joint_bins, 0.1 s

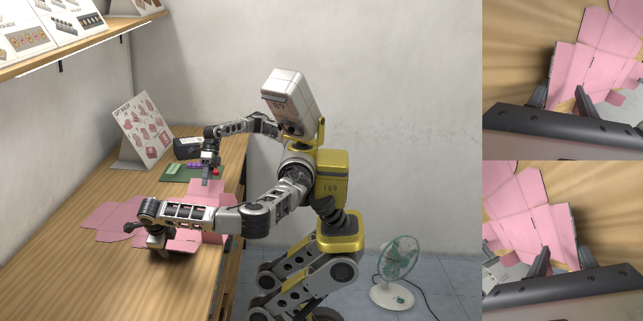R joints 90 48 -84 112 -74 66 62, 413 -73 53, 2 53 -85, -2 -85 -53, 50. L joints 113 76 -114 82 -52 87 3, 421 391 53, -1 -53 -85, -2 -85 53, 50. Torso joints 229. Base. Camera -35 1635 863, 16 -91 -37, -98 -18 0

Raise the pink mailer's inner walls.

128 128 128 128 128 128 128 24 128 128 128 128 128 128 128 36 128 128 128 128
